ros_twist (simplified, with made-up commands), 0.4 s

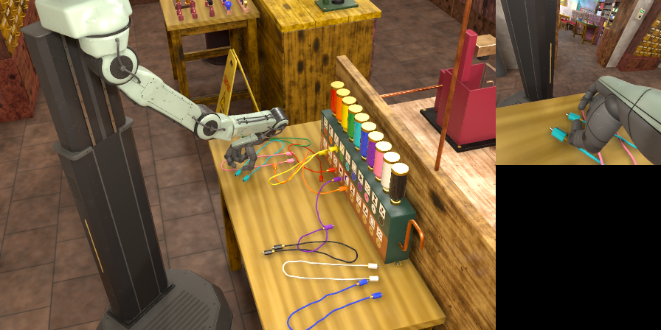R 128 431 23, 6 -36 -93, -98 -19 1, 13, tips 22 34 129, 24 79 131, 8 52 89, -13 48 80. Base. Camera 1251 -811 1331, -52 60 -61, 78 62 -6

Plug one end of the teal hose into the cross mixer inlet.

twist: {linear: {x: -0.003, y: -0.006, z: -0.050}, angular: {x: 0.00, y: 0.00, z: 0.00}}
gripper: {position: 0.007}
thumb: {thumb_x: 0.000, thumb_y: 0.012, thumb_z: -0.001}
index: {index_x: 0.000, index_y: -0.013, index_z: 0.000}
middle: {middle_x: 0.000, middle_y: 0.000, middle_z: 0.000}
ring: {ring_x: 0.000, ring_y: 0.000, ring_z: 0.000}
cmd_vel: {linear: {x: 0.000, y: 0.000}, angular: {z: 0.000}}
